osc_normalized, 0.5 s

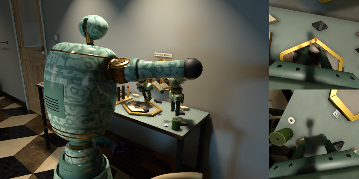R 452 -344 818, 0 1 -100, 62 78 1, 56. L 538 -75 827, 38 -3 -92, -9 -100 0, 37. Base. Camera -583 -883 1305, 74 61 -29, 64 -77 0

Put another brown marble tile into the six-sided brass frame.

[-0.149, -0.341, -0.034, -0.001, 0.000, -0.366, -0.02, -0.274, -0.274, 0.007, 0.006, -0.002, -0.569, 0.47, 0.000, 0.000, 0.000]
